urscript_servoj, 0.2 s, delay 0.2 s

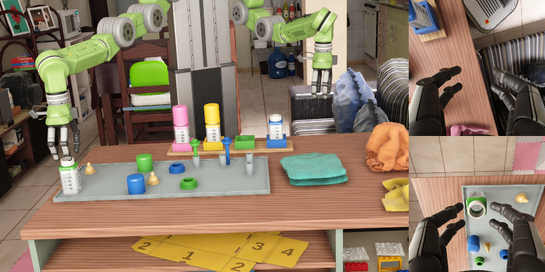R joints 49 54 16 16 148 104 -56, 495 -647 134, 0 -1 -100, -90 43 0, 48, tips 19 -32 146, 18 32 146, -18 32 146, -18 -32 146. L joints 9 -39 98 46 52 -138 1, 437 261 162, -7 -1 -100, -74 67 4, 57, tips 18 36 146, 18 -37 146, -18 -37 147, -18 37 147. Torso joints 758. Base. Camera 1966 -740 594, -90 32 -30, 36 93 -8
servoj([0.8568, 0.9446, 0.2709, 0.2866, 2.5877, 1.8091, -0.9783]) # right
rq_move(158) # right
set_thumb([0.019, -0.032, 0.146]) # right
set_index([0.018, 0.032, 0.146]) # right
set_middle([-0.018, 0.032, 0.146]) # right
set_ring([-0.018, -0.032, 0.146]) # right
servoj([0.1495, -0.6827, 1.7069, 0.8030, 0.9020, -2.4021, 0.0218]) # left
rq_move(141) # left
set_thumb([0.018, 0.036, 0.146]) # left
set_index([0.018, -0.037, 0.146]) # left
set_middle([-0.018, -0.037, 0.147]) # left
set_ring([-0.018, 0.037, 0.147]) # left
set_torso([0.758])
set_base([0.000, 0.000, 0.0000])

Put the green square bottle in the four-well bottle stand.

servoj([0.8539, 0.9475, 0.2670, 0.2867, 2.5887, 1.8077, -0.9749]) # right
set_ring([-0.018, -0.032, 0.147]) # right
servoj([0.1489, -0.6831, 1.7355, 0.8033, 0.9018, -2.4021, 0.0223]) # left
rq_move(140) # left
set_middle([-0.018, -0.036, 0.147]) # left
set_ring([-0.018, 0.036, 0.147]) # left
set_base([0.000, 0.000, -0.0001])
